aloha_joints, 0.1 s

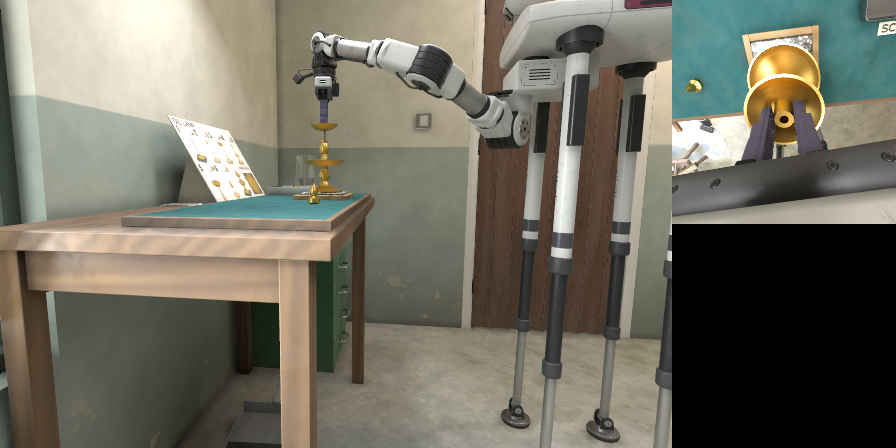R joints -52 110 75 79 73 108 -43, 778 91 1053, 1 0 -100, 18 -98 0, 21. Torso joints 545. Base. Camera 478 1279 894, 21 -97 -12, -98 -22 0
[-0.911, 1.916, 1.303, 1.383, 1.272, 1.880, -0.743, 0.19, 0.545, 0.000, 0.000, 0.000]

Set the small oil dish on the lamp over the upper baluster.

[-0.914, 1.909, 1.307, 1.393, 1.275, 1.873, -0.746, 0.11, 0.545, 0.000, 0.000, 0.000]
